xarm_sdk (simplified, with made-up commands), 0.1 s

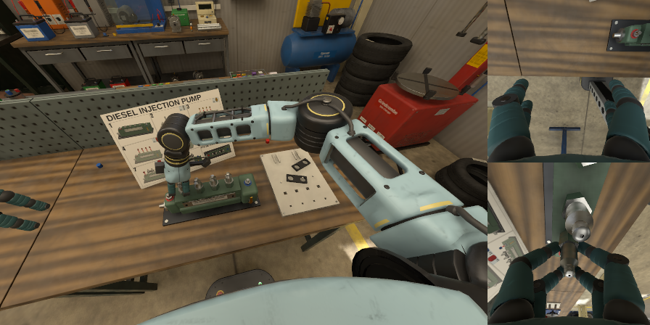R 423 135 138, -5 29 -96, -99 -16 1, 20, tips 19 -18 130, 19 19 130, -19 5 130, -19 -5 130. L 316 398 306, 0 0 -100, 0 -100 0, 112, tips 19 66 131, 19 -66 131, -19 -66 131, -19 66 131. Base. Head -13 52. Camera 128 -14 596, 60 -14 -78, -22 -98 0
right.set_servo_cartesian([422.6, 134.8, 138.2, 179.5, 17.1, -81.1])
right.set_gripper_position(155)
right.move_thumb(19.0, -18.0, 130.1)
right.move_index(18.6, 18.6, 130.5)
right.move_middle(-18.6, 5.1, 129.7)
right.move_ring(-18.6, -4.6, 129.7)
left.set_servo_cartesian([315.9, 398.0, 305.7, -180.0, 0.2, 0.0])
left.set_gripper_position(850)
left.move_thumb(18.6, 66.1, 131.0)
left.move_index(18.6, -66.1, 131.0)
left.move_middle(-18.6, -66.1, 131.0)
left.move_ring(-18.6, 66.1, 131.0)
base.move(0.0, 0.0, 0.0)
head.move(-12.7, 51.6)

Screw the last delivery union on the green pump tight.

right.set_servo_cartesian([426.7, 134.5, 138.5, 179.8, 17.0, -96.2])
right.set_gripper_position(41)
right.move_thumb(19.0, 4.8, 119.3)
right.move_index(18.6, -15.7, 111.6)
right.move_middle(-18.6, -24.6, 107.9)
right.move_ring(-18.6, 25.1, 107.9)
left.set_servo_cartesian([315.6, 398.0, 305.7, -180.0, 0.2, 0.0])
